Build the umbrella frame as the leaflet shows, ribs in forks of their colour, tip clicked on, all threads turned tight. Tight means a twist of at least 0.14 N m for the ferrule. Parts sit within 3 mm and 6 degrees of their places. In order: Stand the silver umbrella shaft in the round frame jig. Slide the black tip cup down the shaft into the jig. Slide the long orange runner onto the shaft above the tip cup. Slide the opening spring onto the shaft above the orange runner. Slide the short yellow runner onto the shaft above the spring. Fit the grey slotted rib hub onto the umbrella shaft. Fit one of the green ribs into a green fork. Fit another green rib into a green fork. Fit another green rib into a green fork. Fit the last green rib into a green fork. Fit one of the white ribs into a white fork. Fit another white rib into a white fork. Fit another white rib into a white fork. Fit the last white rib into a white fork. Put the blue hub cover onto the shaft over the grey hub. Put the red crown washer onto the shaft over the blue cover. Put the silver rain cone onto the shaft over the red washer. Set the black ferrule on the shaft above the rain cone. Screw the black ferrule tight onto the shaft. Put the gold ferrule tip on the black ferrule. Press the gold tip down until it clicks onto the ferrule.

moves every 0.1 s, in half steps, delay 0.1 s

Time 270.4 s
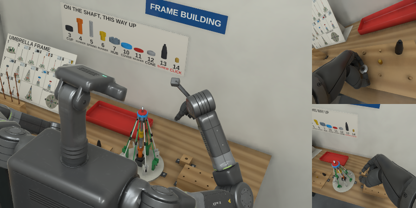C536 R533715531457587526552500586005t515532624i516561625m506543574r490541566l478540559e572732455 L425809582516599501507500400015t517475607i517434609m506457574r490460566l479461560e364714526

Lt500495498i501506497l500500497
Li501505498m500500497r500500497
Lt500495498i501507498m500500497r500500497l501500497
Lm500500497r500500497
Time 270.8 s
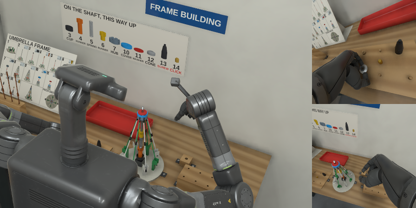C536 R533715531457587526552500586005t515532624i516561625m506543574r490541566l478540559e572732455 L425809582516599501507500400014t517474606i517434607m506456571r490460563l479461557e364714526

Lm500500497r500500497l501499498
L502496498m500500497r500500497l500500498
L502490498
L502480498m500500497r499499497l500500498
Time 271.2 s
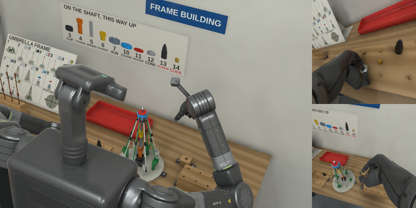C536 R533715531457587526552500586005t515532624i516561625m506543574r490541566l478540559e572732455 L425809582516599501507500400013t517473606i517434608m506456567r491460560l479460554e364714526

L502466498
L509452496
L524440493500502500500m500499498r500499499l500499499
L543432491500506500500
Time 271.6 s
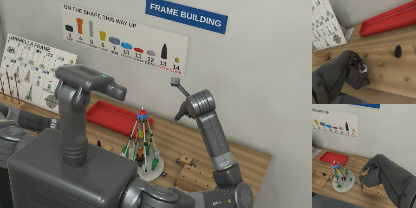C536 R533715531457587526552500586005t515532624i516561625m506543574r490541566l478540559e572732455 L426803582516599501507500400013t517473606i517434608m506456564r490459557l479460552e362711525

L560426486500510500500
L571424483500512500500r500499499l500499499e519476518
L578420480500512500500
L576422479500512500500
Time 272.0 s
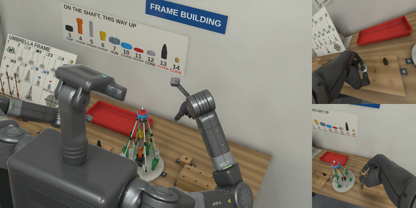C536 R533715531457587526552500586005t515532624i516561625m506543574r490541566l478540559e572733456 L438788580516599500500500400014t517473606i517434608m506455563r490458556l478459551e363707527

L576422479500512500500
L578422482500512500500
L580420480500512500500e543470528
L578420482500512500500
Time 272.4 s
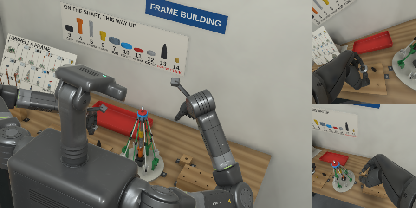C536 R533715531457587526552500586005t515532624i516561625m506543574r490541566l478540559e572732456 L454771576516599499492500400014t517473606i517434608m506455563r490458556l478458551e370702532

L576420481500514500500
L576422479500514500500
L578422480500512500500
L578422482500512500500e559462521
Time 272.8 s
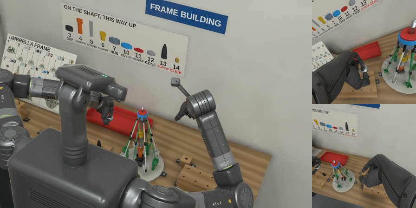C536 R533715531457587526552500586005t515532624i516561625m506543574r490541566l478540559e572732455 L471755572516599497482500402014t517473606i517434608m506455563r490458556l478458551e380696537

L576422481500514500500e558460516
L576424479500516500500e561462513
L576428478500520500500e561464509
L572438477500522500500
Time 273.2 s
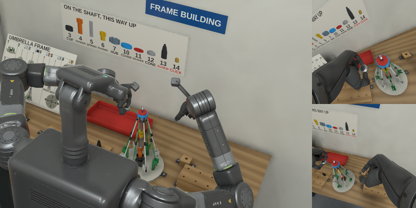C536 R534714531457587526552500586005t515532624i516561625m506543574r490541566l478540559e572732456 L487738568515599496472500404014t517473606i517434608m506455563r490458556l478458551e393688541

L560458480500520498500
L540482486500516498500
L520496492
L507504495500504500500
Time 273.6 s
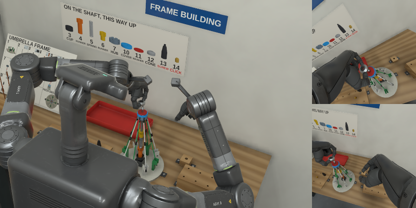C536 R534715531457587526552500586005t515532624i516561625m506543574r490541566l478540559e572732455 L500730564514599493458500409014t517473606i517434608m506455563r490458556l478458551e403684542

L500506498
hold
hold
hold
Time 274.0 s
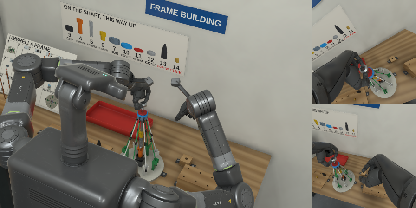C536 R534715531457587526552500586005t515532624i516561625m506543574r490541566l478540559e572732455 L501731564514599493456500410014t517473606i517434608m506455563r490458556l478458551e404685542

hold
hold
L496498499
hold
hold
L498498498
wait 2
L499500496
L499502494
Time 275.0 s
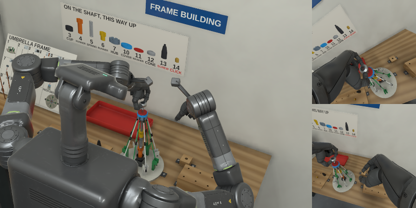C536 R534715531457587526552500586005t515532624i516561625m506543574r490541566l478540559e572732455 L501731564514599493457500410014t517473606i517434608m506455563r490458556l478458551e403685542

L499504494
L499506496
L498508498
L498508498502500500500
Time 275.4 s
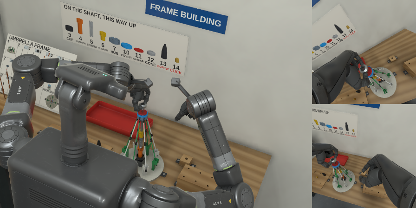C536 R534715531457587526552500586005t515532624i516561625m506543574r490541566l478540559e572732455 L501732563514599493457500410014t517473606i517434608m506455563r490458556l478458551e403685542

L498506498
L500504498
hold
hold
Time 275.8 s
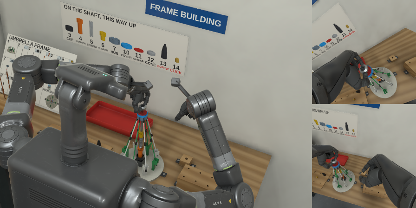C536 R534715531457587526552500586005t515532624i516561625m506543574r490541566l478540559e572732455 L501734563514599494457501410014t517473606i517434608m506455563r490458556l478458551e404686543

hold
L498494498
L498490498
L498486498
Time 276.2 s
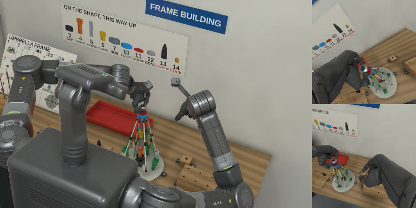C536 R534715531457587526552500586005t515532624i516561625m506543574r490541566l478540559e572732455 L501734563514599494457501410014t517473606i517434608m506455563r490458556l478458551e404686542

L498484500
L498486500
L500490498
L500494498
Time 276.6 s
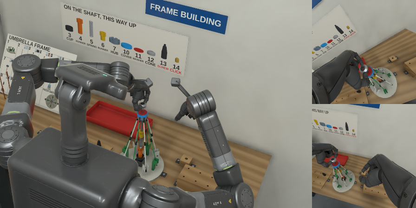C536 R534715531457587526552500586005t515532624i516561625m506543574r490541566l478540559e572732455 L501731563514599494457501410014t517473606i517434608m506455563r490458556l478458551e404685542

hold
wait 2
L498502500498500502500
L500506500
L500510500500502500500
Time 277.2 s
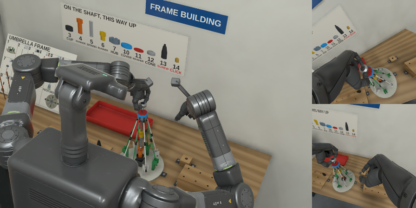C536 R534715531457587526552500586005t515532624i516561625m506543574r490541566l478540559e572732455 L501731563514599493457500410014t517473606i517434608m506455563r490458556l478458551e404685542

L500510498
L498506498
L498502498
hold
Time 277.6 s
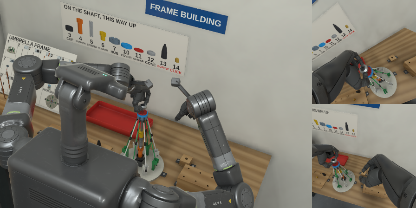C536 R534715531457587526552500586005t515532624i516561625m506543574r490541566l478540559e572732455 L501733564513599493456500410014t517473606i517434608m506455563r490458556l478458551e404686543

hold
L498500500
L498504500
L498510498500498500500
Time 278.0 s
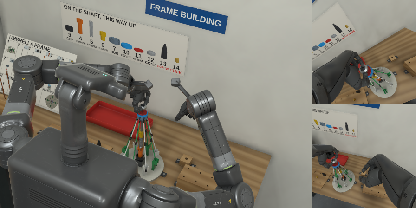C536 R534715531457587526552500586005t515532624i516561625m506543574r490541566l478540559e572732455 L501734564513599493456500410014t517473606i517434608m506455563r490458556l478458551e404687543

L498514498
L498516498
L498514498
L498508498
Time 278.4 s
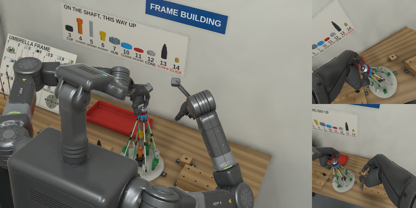C536 R534715531457587526552500586005t515532624i516561625m506543574r490541566l478540559e572732455 L501737564513599493457500410014t517473606i517434608m506455563r490458556l478458551e404688543

L500504500
hold
L498498498
hold
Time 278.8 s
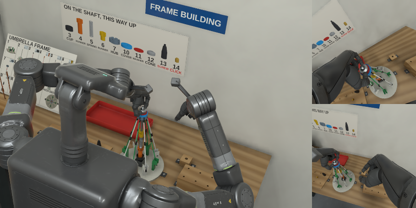C536 R534715531457587526552500586005t515532624i516561625m506543574r490541566l478540559e572732455 L501738564514599493457500410014t517473606i517434608m506455563r490458556l478458551e404689543

hold
Lt500497499i501506497r500499500
Lt500499500i500502499r500499500
Lt500501500i500499500r500501500
Lt500502500r500501500
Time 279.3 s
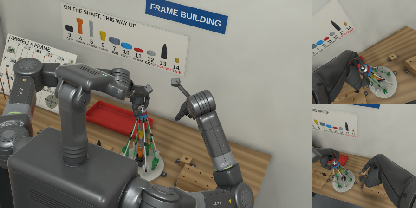C536 R534715531457587526552500586005t515532624i516561625m506543574r490541566l478540559e572732455 L501738564513599493457500410014t517473606i517434608m506455563r490457556l478458551e404689543

Lt500503500i500498500
Li500497500
Lt499504500i499495500
Lt499504500i499497500
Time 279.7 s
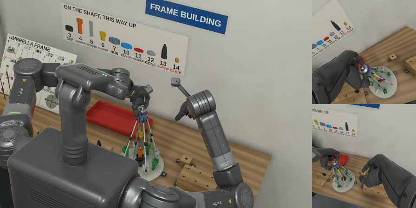C536 R534715531457587526552500586005t515532624i516561625m506543574r490541566l478540559e572732455 L501738564513599493457500410018t517476606i517431608m506455563r490458556l478458551e404689543

hold
Lt500501500
hold
Lt500499500
